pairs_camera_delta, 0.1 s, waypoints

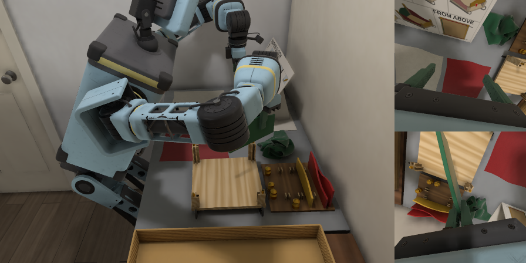R 206 -24 978, 7 82 57, -54 -45 71, 6. L 157 -220 1182, 7 81 58, -1 58 -81, 110. Base. Camera 1527, -7 -81 -58

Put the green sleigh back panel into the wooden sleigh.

R: position x=-42 y=-8 z=+16 rotation rx=+1.1 ry=+13.3 rz=+9.3 grip=-6 | L: position x=-1 y=+1 z=-1 rotation rx=-0.7 ry=-0.2 rz=+0.1 | base forward=+0 left=+0 turn_left=+0.0
